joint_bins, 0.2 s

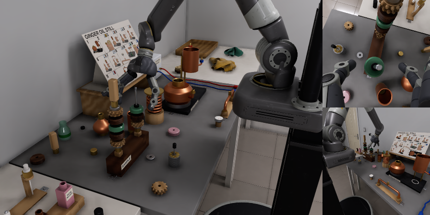R joints -18 27 -16 117 37 60 -64, 523 177 993, -3 52 -85, 98 18 8, 103, tips 0 -61 179, 30 120 161, 0 65 181, -30 124 157. Torso joints 803. Base. Camera 17 1076 1477, 36 -82 -44, -91 -41 0

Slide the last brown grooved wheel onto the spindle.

128 128 128 128 128 128 128 255 128 126 128 128 128 128 128 133 127 128 128 128 128 128 128 128
